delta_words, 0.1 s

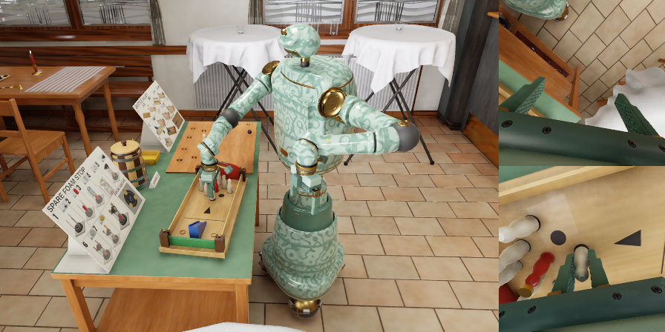R -172 886 1291, -1 100 0, -16 0 -99, 21. L 171 743 1026, 0 100 0, 46 0 -89, 110. Base. Camera 942, -1 51 86, 100 2 0

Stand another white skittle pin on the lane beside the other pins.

R right 1 down 5 away 1 tipaway 0 close 21 B500500500
